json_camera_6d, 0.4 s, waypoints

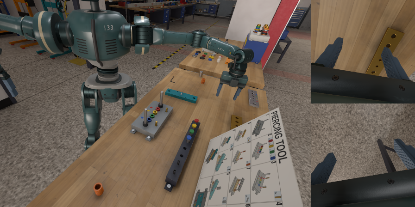R -593 -38 555, -7 79 61, 99 -3 15, 110. L 367 -41 777, -7 79 61, 94 25 -22, 74. Base. Camera 549, 6 -79 -61
{"right": {"position": [-0.593, -0.038, 0.555], "rotation": [-0.142, -0.613, 0.777, 0.988, -0.034, 0.153], "gripper": 0.110}, "left": {"position": [0.367, -0.041, 0.777], "rotation": [0.328, -0.561, 0.760, 0.942, 0.251, -0.222], "gripper": 0.074}, "base": [0.000, 0.000, 0.000]}

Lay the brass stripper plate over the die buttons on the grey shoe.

{"right": {"position": [-0.593, -0.038, 0.555], "rotation": [-0.142, -0.613, 0.777, 0.987, -0.034, 0.154], "gripper": 0.110}, "left": {"position": [0.367, -0.041, 0.777], "rotation": [0.328, -0.561, 0.760, 0.942, 0.251, -0.221], "gripper": 0.074}, "base": [0.002, 0.002, -0.094]}
